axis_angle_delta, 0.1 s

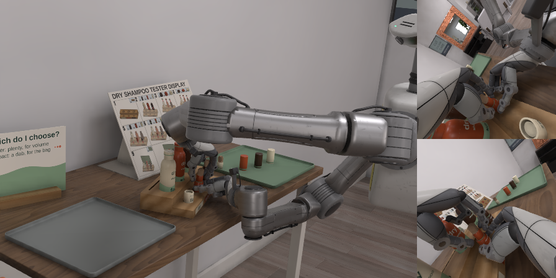R 627 27 881, 96 5 -26, 5 -100 0, 10, tips 16 32 134, 16 68 135, 7 49 68, -11 46 60. L 628 31 915, 22 -20 -96, 45 89 -9, 29, tips 15 -29 134, 26 -73 136, 7 -73 135, -11 -43 71. Base. Camera -22 1462 1497, 39 -88 -28, -90 -42 7

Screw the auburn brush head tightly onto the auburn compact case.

right position: 0.0 -0.1 0.0; rotation: -0.97 -0.10 -0.21 0.1; gripper: 0.0; thumb: 0.7 4.2 -2.1; index: 0.8 -3.6 -1.7; middle: 0.0 0.0 0.0; ring: 0.0 0.0 0.0
left position: 0.0 0.0 0.0; rotation: -0.22 -0.90 -0.38 0.1; gripper: 2.8; thumb: 0.0 0.0 0.0; index: 0.0 0.2 0.0; middle: 0.0 0.1 0.0; ring: 0.0 0.0 0.0
base: 0.0 0.0 0.0
